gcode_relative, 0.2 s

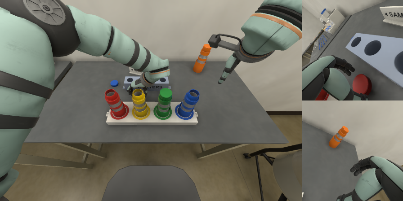R 449 -255 209, 0 0 -100, 76 -65 0, 58, tips 12 4 104, 18 74 105, 4 75 105. L 513 64 31, -1 0 -100, -17 -99 0, 58, tips 13 -4 104, 18 -75 105, 3 -74 105. Base. Head 0 43. Camera 174 -1 440, 59 0 -81, 0 -100 0

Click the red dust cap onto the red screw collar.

T1 G91 G1 X0.0 Y0.0 Z0.0 A0.0 B0.0 C0.0 S58.4
T2 G91 G1 X-0.9 Y-0.6 Z-11.1 A0.0 B0.0 C0.0 S50.8
T2 M100 (thumb) -0.1 -5.1 0.0
T2 M100 (index) 0.0 3.4 0.0
T2 M100 (middle) 0.0 3.8 0.0
